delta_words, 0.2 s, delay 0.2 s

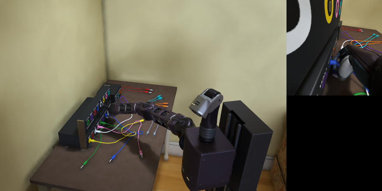R -235 1021 1560, -54 82 20, 34 0 94, 1, tips 8 30 89, 15 49 92, 5 38 52, -9 36 47, -19 35 42. Base. Camera 1054, 1 48 88, 100 -1 0

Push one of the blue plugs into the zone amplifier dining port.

R right 2 ccw 1 open 1t506495501i499506499m500499508r501498507l501498506 B500500500
